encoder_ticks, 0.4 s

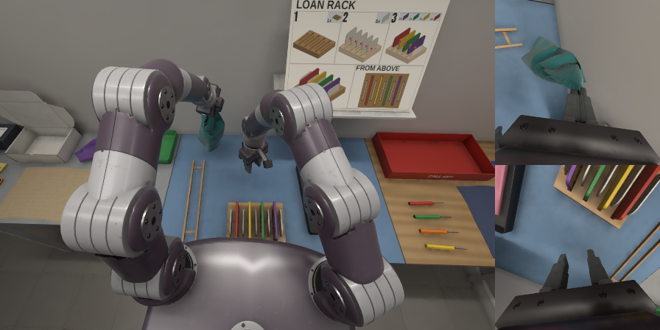R joints -28 49 6 91 0 33 -17, 461 21 971, 0 0 -100, -70 71 0, 37. L joints -2 13 39 79 2 12 -103, 605 170 1128, 60 -3 -80, 78 -21 59, 3. Torso joints 814. Base. Head 5 57. Camera 13 6 1676, 54 4 -84, 8 -100 0
1733,2609,2116,3086,2049,2424,1854,37,2026,2198,2496,2944,2074,2180,875,3,814,0,0,2048,2100,2699

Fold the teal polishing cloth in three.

1733,2609,2116,3086,2049,2423,1854,37,2022,2179,2494,2956,2080,2176,874,1,814,0,0,2048,2101,2699
